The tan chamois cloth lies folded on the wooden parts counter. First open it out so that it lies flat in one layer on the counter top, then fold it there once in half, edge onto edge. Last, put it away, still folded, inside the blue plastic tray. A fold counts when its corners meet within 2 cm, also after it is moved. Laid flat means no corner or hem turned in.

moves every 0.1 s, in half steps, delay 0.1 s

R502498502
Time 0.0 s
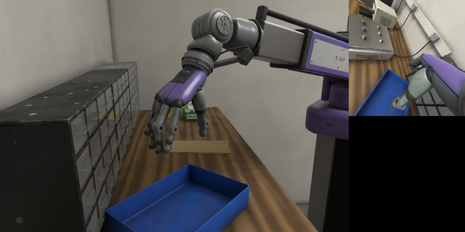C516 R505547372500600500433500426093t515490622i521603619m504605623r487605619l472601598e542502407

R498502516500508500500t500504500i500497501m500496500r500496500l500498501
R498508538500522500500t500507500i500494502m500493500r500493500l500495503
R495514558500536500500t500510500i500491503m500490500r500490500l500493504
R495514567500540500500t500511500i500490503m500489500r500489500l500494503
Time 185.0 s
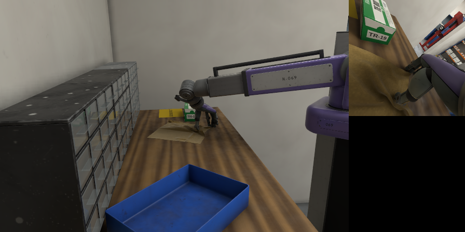C516 R533602554503600503574496567068t515504622i521586623m504587623r487586620l473588605e536549521

R503504503t500506500i500499500m500499500r500498500l500498501
R505502503t500509500i500498500m500498500r500496500l500496501
R507502506t500507500
R507502504r500496500l500496501
R507502504m500498500r500497500l500498501
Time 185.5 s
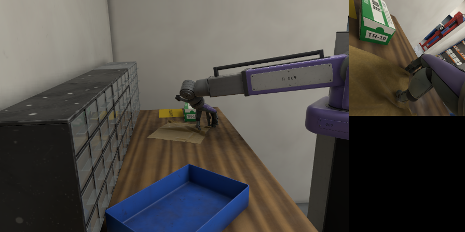C516 R534602555503600503574496567061t515509622i521584623m504586623r487583620l472584606e537549521

R505502503t500501500l500498501
R505502505r500498500
R507502506t500501500m500498500r500498500l500498500
R507502506i500499500r500498500
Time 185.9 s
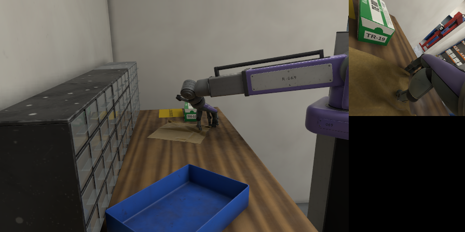C516 R534602555503600503574496567059t515510622i521584623m504584623r488581620l472582606e537549522

R507502504
R507502506r500498499l500499500
R507502506
R507504506500498500500
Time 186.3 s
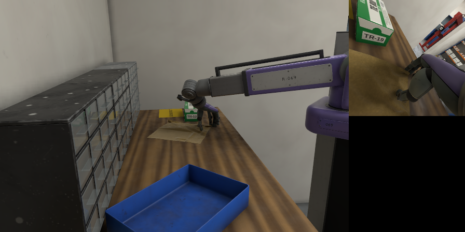C516 R536602556503600503574496567058t515511622i521583623m504583623r488579620l472580606e538549523

R507504504
R507502506
R507502506
R505502505
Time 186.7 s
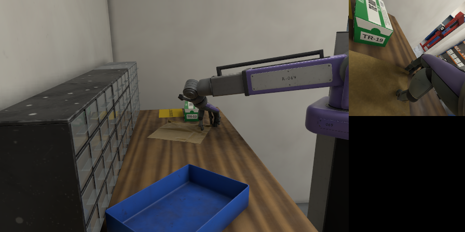C516 R537602558502600502574497568058t515511622i521583623m504583623r488577619l472580606e540549524

R505502503
R505502503
R505502503
hold
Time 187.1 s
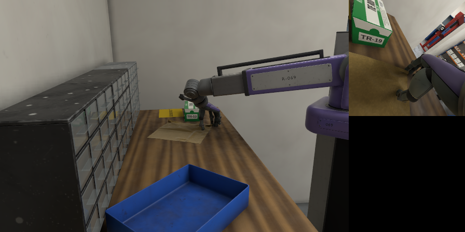C516 R538602558502600503574497568058t515511622i521583623m504583623r488577619l472580606e541549524

hold
hold
R508502500
R516502500
R525502499
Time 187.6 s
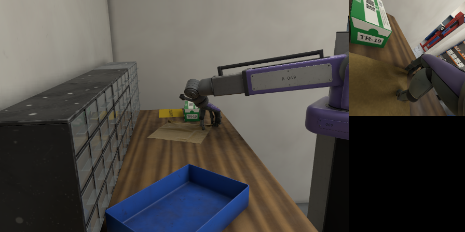C516 R539602559502600503574497568058t515510622i521583623m504583623r488577619l472580606e541549524

R529502500
R531502501
R531502501
R528502502
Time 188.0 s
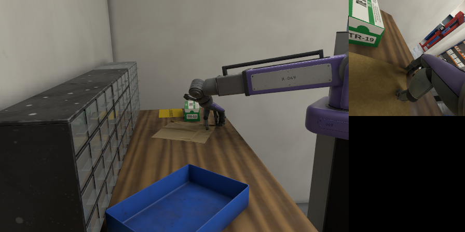C516 R544602559502600503574497567057t516511622i521583623m504583623r488577619l472580606e546548524

R524502501
hold
hold
hold
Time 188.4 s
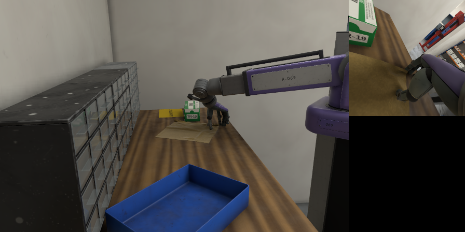C516 R547602559502600503574497568057t516511622i521583623m504583623r488577619l472580606e550548524

R498500500498500502500t499502500i500499500m500499500
R496498499495500505500t499507499i500496500m500497500
R498496500494500507500t500508499
R500496500495500505500t500507499i500496500m500497500r500499500l500498501
R503498503495500503500t500505500i500496500m500497500r500498500l500497501
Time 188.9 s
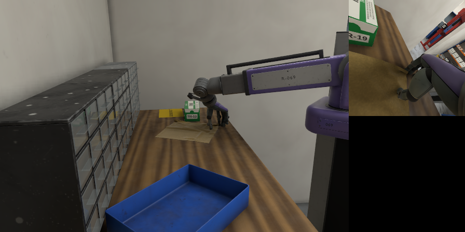C516 R547602559500600500574500568052t515514622i521581623m504581623r488577619l472580606e550547525

R503500503497500503500t500504500m500497500r500497500l500497501
R505498503t500504500i500496500m500497500r500496500l500497500
R505498503500500502500t500504500i500496500m500496500r500496500l500497500
R505498503t500504499i500495499m500496499r500496500l500496500
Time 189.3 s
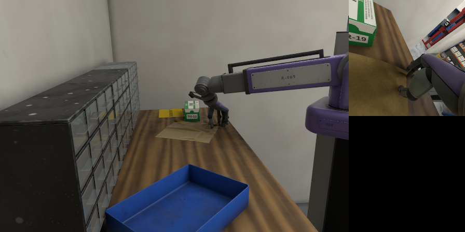C516 R547602559497600498574504567042t515521621i521577623m504578623r488575619l472577607e552547526

R505500503t500505499i500495499m500495499r500496500l500496500
R505500503r500496500l500496500
R505500503500500502500t500503500i500498500m500497500
R505498503498500502500t500502500r500498500l500498500
